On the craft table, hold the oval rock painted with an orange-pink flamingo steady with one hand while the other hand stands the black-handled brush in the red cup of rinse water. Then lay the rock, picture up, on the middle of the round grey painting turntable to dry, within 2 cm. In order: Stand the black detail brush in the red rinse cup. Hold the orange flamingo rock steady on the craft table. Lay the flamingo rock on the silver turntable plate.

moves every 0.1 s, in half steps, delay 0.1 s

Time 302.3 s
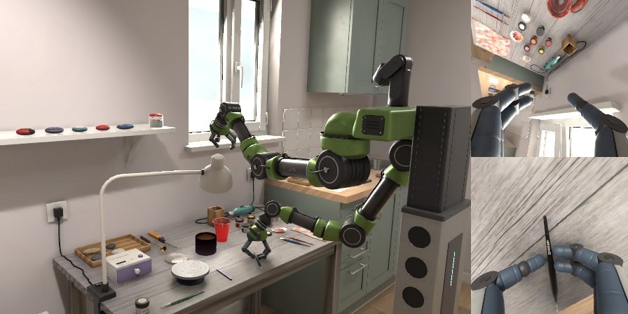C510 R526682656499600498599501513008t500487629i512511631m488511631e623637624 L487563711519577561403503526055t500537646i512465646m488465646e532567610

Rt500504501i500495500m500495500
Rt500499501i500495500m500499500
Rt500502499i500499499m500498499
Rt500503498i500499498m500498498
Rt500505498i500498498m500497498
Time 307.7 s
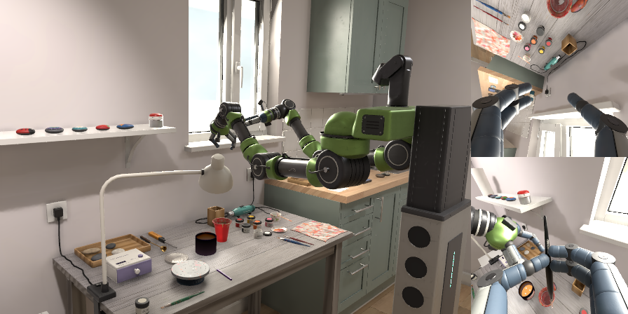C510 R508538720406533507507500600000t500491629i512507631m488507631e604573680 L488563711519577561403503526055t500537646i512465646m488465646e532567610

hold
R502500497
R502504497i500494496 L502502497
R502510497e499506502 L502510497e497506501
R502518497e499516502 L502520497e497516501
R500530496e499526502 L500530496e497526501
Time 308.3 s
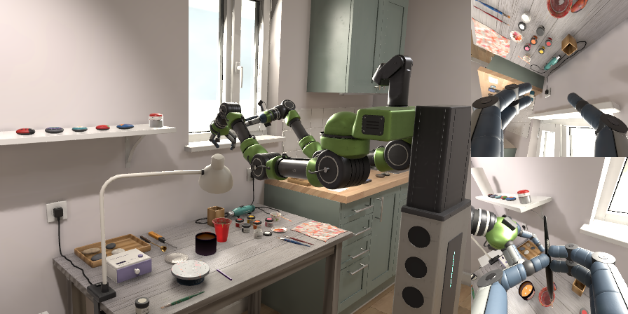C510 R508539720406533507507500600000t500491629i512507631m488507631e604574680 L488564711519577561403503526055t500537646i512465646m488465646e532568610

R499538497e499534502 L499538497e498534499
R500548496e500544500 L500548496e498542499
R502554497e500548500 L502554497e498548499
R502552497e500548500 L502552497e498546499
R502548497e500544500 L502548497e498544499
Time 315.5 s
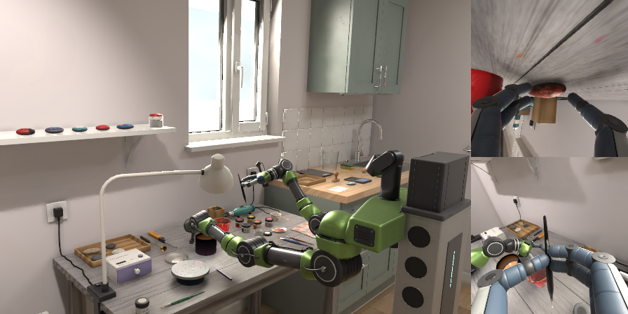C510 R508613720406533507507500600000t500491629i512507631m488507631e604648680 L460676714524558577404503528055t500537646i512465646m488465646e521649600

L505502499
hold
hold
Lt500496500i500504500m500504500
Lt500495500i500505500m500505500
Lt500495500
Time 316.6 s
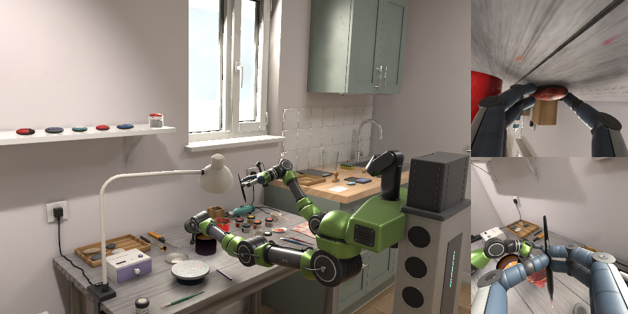C510 R508613720406533507507500600000t500491629i512507631m488507631e604648680 L460676714524558577404503528039t500528646i512473647m488472647e521649600

Lt500498500i500501500m500502500
Lt500495498i500503499m500504499
Lt500491497i500505498m500506498
Lt500493498i500505499m500505499
Li500505499
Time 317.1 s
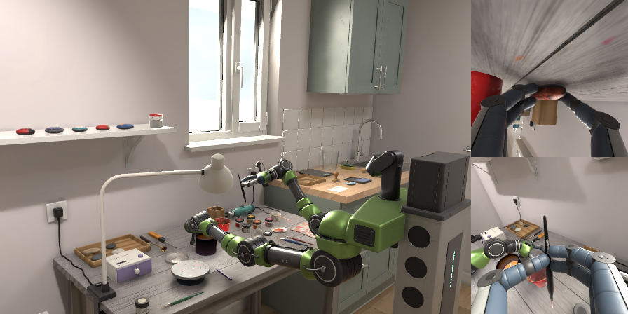C510 R508613720406533507507500600000t500491629i512507631m488507631e604648680 L460676714524558577404503528032t500524645i512475646m488474646e521648600

Li500506499m500503500
Lm500504500
hold
hold
hold
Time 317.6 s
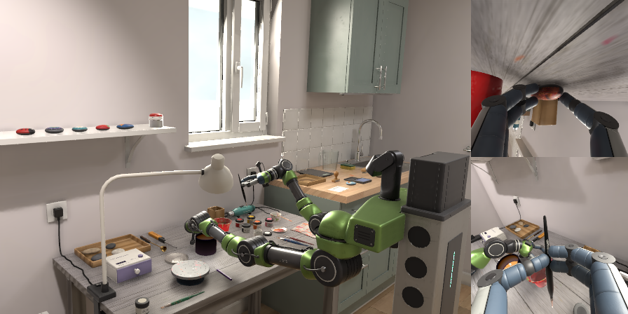C510 R508613720406533507507500600000t500491629i512507631m488507631e604648680 L460676714524558578404503528031t500524645i512476646m488476646e521649600

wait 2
L500498493
L494500487497498501500t500495499i500506499
L489500484m500504499
L485500479497498501500t500495499
L479500473496498500500i500506498
L473500467493496500500t500495499i500507498m500503499
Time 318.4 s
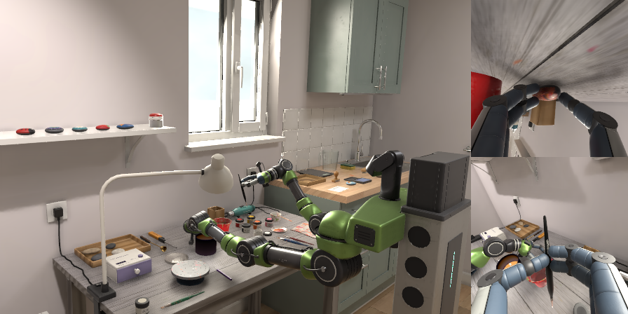C510 R508613720406533507507500600000t500491629i512507631m488507631e604648680 L458676712523559577404503527028t500522645i512476646m488477646e519648599

L470500465490494501500t500495499i500508498m500504499
L471500466490490501500i500506499
L472500464490488501500i500502500m500503500
L472500464490488501500i500499501m500501500
L474500463488484500500t500498500i500500501m500502500
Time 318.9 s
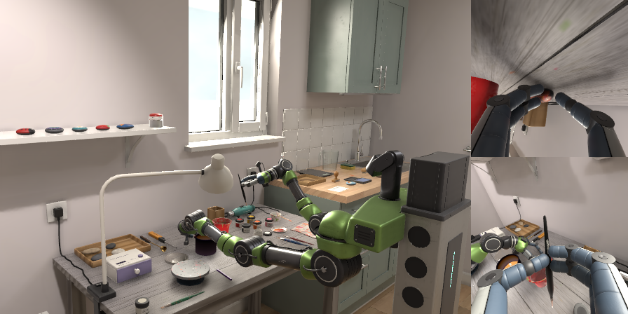C510 R508613720406533507507500600000t500491629i512507631m488507631e604648680 L452677706519564574402504522019t500517644i512483645m488480645e518648598

L478500468489484498500t500497500i500502500m500503500
Lt500497500
L496502491t500496499i500505499m500504499
Lt500496499i500505499m500504499
L502498497500500500500t500496499i500505499
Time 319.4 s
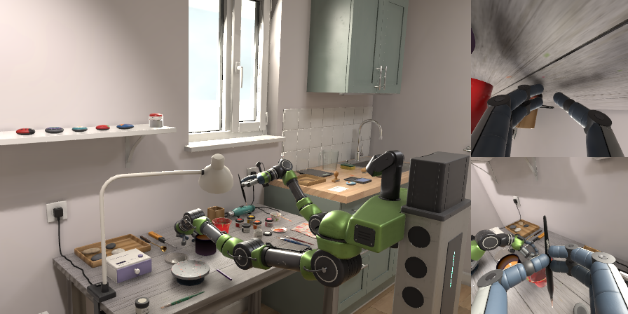C510 R508613720406533507507500600000t500491629i512507631m488507631e604648680 L447677700513568572401506512012t500513643i512483645m488484645e517650597

Li500505499m500503500
Lt500498500
Lt500498500i500504500m500502500
Lt500498500i500503500m500502500
Lt500498500i500503500m500502500
Lt500498500i500503500m500503500
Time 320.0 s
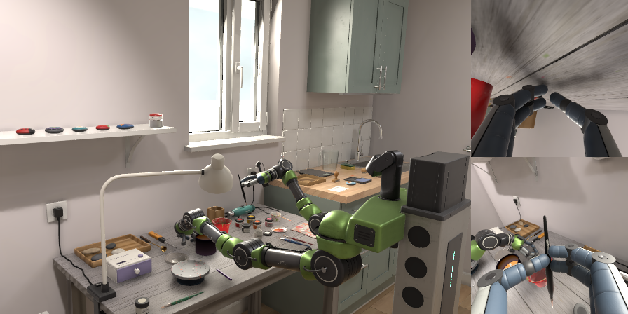C510 R508613720406533507507500600000t500491629i512507631m488507631e604648680 L447677700514568572401507512000t500508643i512490645m488490645e517650597

Lt500498500
Lt500498500i500503500m500503500
Lt500498499i500503499
Lt500498499i500503499m500502499
Lt500498499m500502499
Lt500498500
Lm500501500
hold
Li500502500m500501500
Lt500499500
hold
L504496498t500503501i500498501m500497501
L503492499t500518503i500484502m500484502
L503488499t500531504i500475503m500472503
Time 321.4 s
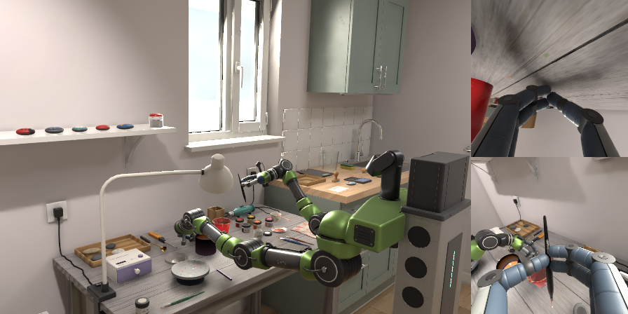C510 R508613720406533507507500600000t500491629i512507631m488507631e604648680 L447676700514568572401507512000t500506643i512493645m488492645e517650597

L503486499t500532502i500470501m500472502
L505486499i500478500m500480500
L505486499
L505486499
L503486499m500498500
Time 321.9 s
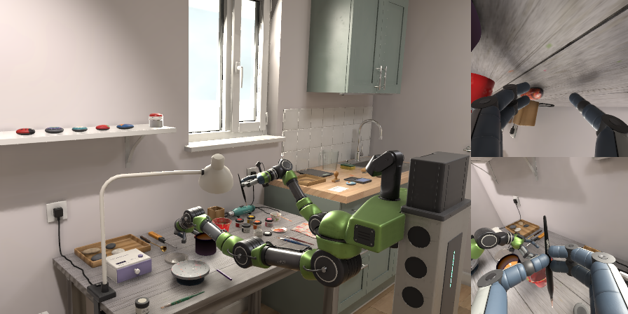C510 R508613720406533507507500600000t500491629i512507631m488507631e604648680 L447674701514568572401507512063t500541646i512461647m488461647e517648597

L507488504503502499500
L516492512506508501500
L522496521509512501500
L528498524509514501500
L528498527510512499500
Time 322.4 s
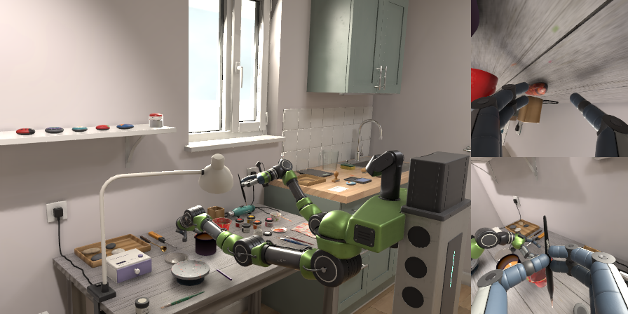C510 R508613720406533507507500600000t500491629i512507631m488507631e604648680 L450672705518565574402506519064t500541646i512460647m488460647e517646598

L529498525510510499500
L529502525511506497500
L530506523511504497500
L530510523
L530510520507502497500
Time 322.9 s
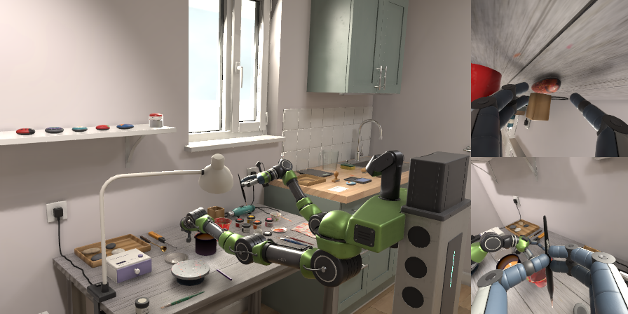C510 R508613720406533507507500600000t500491629i512507631m488507631e604648680 L456674711523560577403506524064t500541646i512460647m488460647e519646600

L526510518505502499500
L522510514
L518510509
L516510508
hold
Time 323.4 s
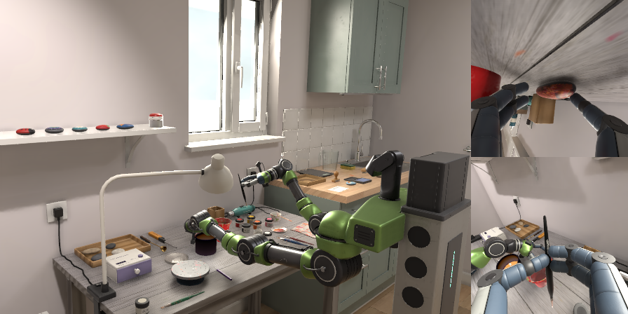C510 R508613720406533507507500600000t500491629i512507631m488507631e604648680 L460676715524558578403506525064t500541646i512460647m488460647e521647601

L509502501
hold
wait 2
Lt500495500i500505500m500505500
Lt500488500i500512500m500512500
Lt500488500i500512500m500512500
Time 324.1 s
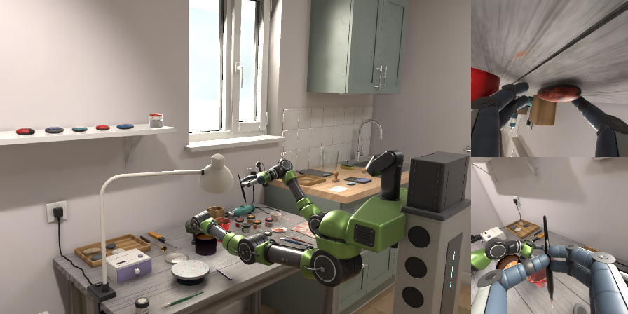C510 R508613720406533507507500600000t500491629i512507631m488507631e604648680 L461677716524558578403506525060t500539646i512461647m488462647e521647601

Lt500502500i500512500m500512500
Lt500500499i500500499m500500499
Lt500492498i500505499m500504499
Lt500485497i500507498m500506498
Lt500486497i500508498m500508498
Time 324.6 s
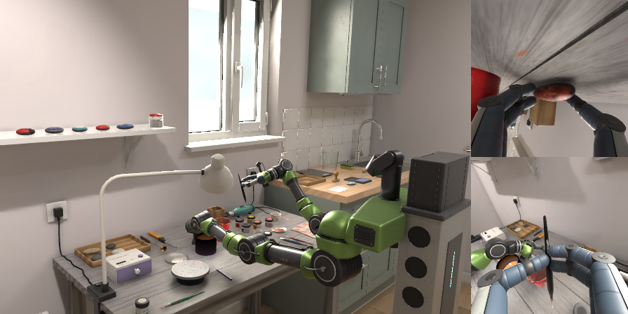C510 R508613720406533507507500600000t500491629i512507631m488507631e604648680 L461677716524558578403506525040t500529645i512470646m488473646e521647601

Li500510498
Lm500507498
Lt500492499
Li500510498m500507499
hold
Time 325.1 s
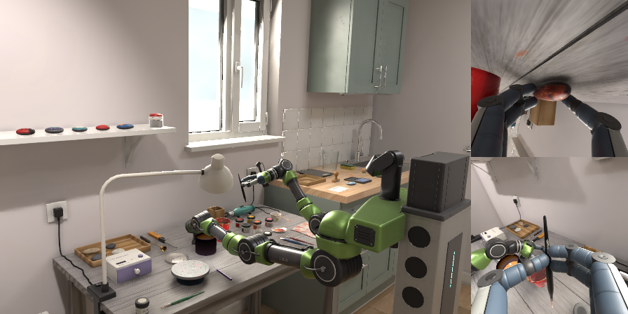C510 R508613720406533507507500600000t500491629i512507631m488507631e604648680 L461677716524558578403506525036t500526645i512471646m488475646e521647601

hold
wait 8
Lt500495501i500504501m500494500
Lt500496502
hold
Lm500494500
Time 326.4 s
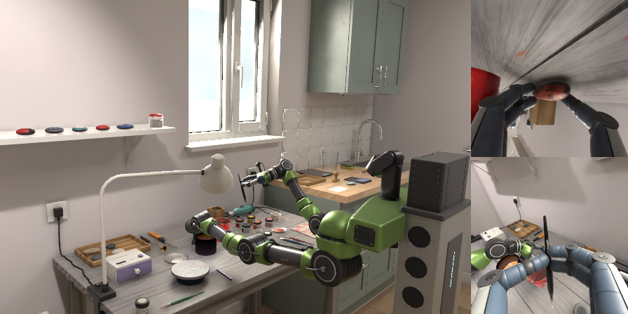C510 R508613720406533507507500600000t500491629i512507631m488507631e604648680 L461676715523558578403506525038t500526647i512470648m488471646e521647601

Li500506499
Lt500496500m500498500
hold
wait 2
L502500492
L497500489501498498500
